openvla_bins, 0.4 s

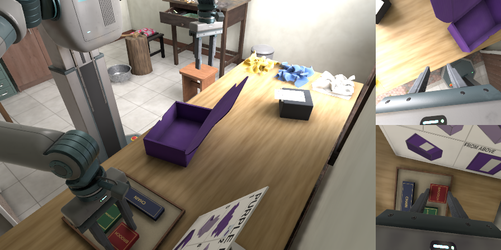R -159 265 571, 18 82 54, -57 54 -62, 57. L 68 -251 992, -1 83 56, -81 32 -49, 56. Base. Camera 617, -4 -77 -63

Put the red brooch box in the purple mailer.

127 124 126 128 128 128 91 128 128 128 128 128 128 111 128 128 128
